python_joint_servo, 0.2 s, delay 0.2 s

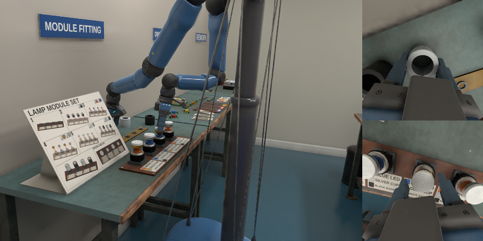R joints -59 -11 107 -6 -87 35, 264 46 905, 16 7 -98, 40 -92 0, 62. L joints -25 30 41 2 -56 -8, 581 -30 843, 22 -14 -97, -53 -85 0, 59. Torso joints 830. Base. Camera -236 1381 1314, 28 -93 -25, -95 -30 4
right.servo_j([-1.029, -0.192, 1.862, -0.101, -1.524, 0.615])
right.gripper.move(0.062)
left.servo_j([-0.443, 0.522, 0.716, 0.039, -0.980, -0.134])
left.gripper.move(0.059)
torso.move(0.830)
base.move(0.000, 0.000, 0.000)

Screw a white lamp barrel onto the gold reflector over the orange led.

right.servo_j([-1.029, -0.193, 1.864, -0.101, -1.525, 0.615])
left.servo_j([-0.443, 0.497, 0.795, 0.036, -1.034, -0.130])
left.gripper.move(0.047)
